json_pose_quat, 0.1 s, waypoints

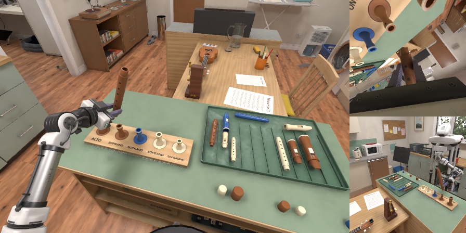R 761 265 194, 83 -33 -45, 51 79 35, 28. Base. Camera 253 4 645, 72 3 -69, 5 -100 0
{"arm": {"position": [0.761, 0.265, 0.194], "rotation": [0.525, 0.326, 0.786, 0.006], "gripper": 0.028}, "base": [0.000, 0.000, 0.000]}

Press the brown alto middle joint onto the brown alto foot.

{"arm": {"position": [0.758, 0.295, 0.198], "rotation": [0.539, 0.281, 0.794, -0.025], "gripper": 0.001}}
